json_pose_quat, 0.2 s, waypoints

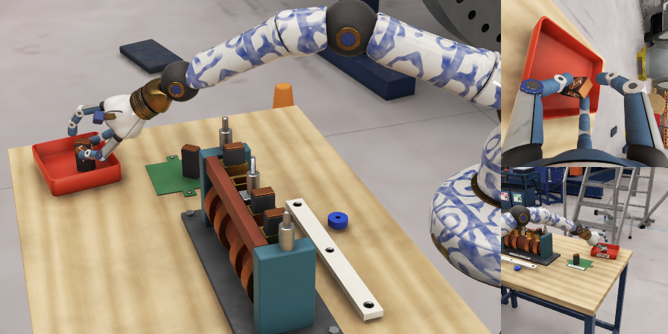R 788 -378 68, 71 -40 -58, -13 -88 46, 40, tips 0 -28 146, 24 14 147, -25 14 147. Camera 897 1100 832, -25 -83 -50, -95 30 -1
{"arm": {"position": [0.788, -0.378, 0.068], "rotation": [0.242, 0.888, 0.035, 0.390], "gripper": 0.040, "thumb": [0.000, -0.028, 0.146], "index": [0.024, 0.014, 0.147], "middle": [-0.025, 0.014, 0.147]}}

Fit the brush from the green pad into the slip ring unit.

{"arm": {"position": [0.778, -0.372, 0.083], "rotation": [0.239, 0.890, 0.035, 0.388], "gripper": 0.041, "middle": [-0.024, 0.014, 0.147]}}
